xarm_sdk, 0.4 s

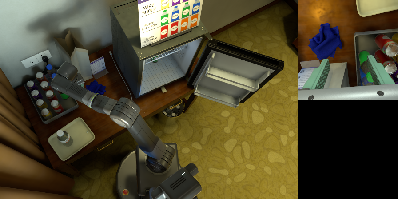R 439 463 1040, 5 2 -100, -48 88 -1, 66. Base. Camera -166 204 2343, 38 -10 -92, -6 -99 9
arm.set_servo_cartesian([438.5, 462.9, 1039.7, -179.4, 3.0, -151.2])
arm.set_gripper_position(511)
base.move(0.0, 0.0, 0.0)

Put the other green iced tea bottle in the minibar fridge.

arm.set_servo_cartesian([488.0, 557.4, 1057.6, -179.8, 13.2, -163.8])
base.move(0.0, -0.1, 0.0)
